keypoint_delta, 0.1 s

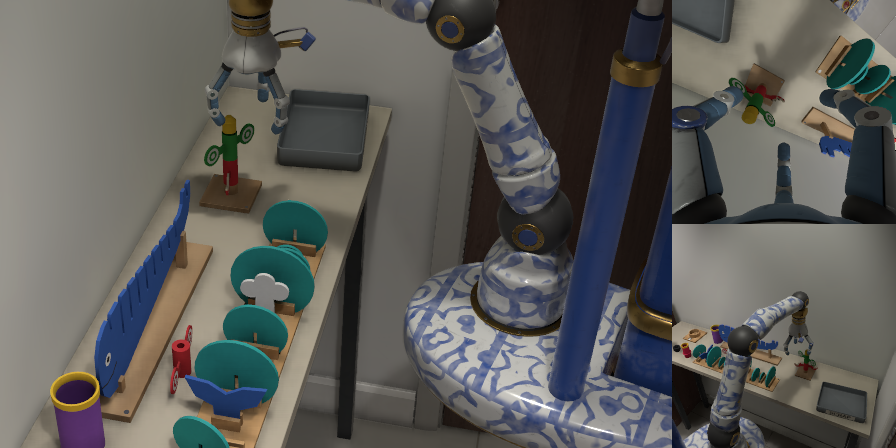R -102 937 1534, 1 100 0, -22 0 -98, 94, tips 0 -59 147, 46 27 147, -46 26 147. Base. Camera 1135, 2 60 80, 100 -3 0

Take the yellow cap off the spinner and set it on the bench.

R473498527489500485508501519t500508500i490494500m510494500 B500500500
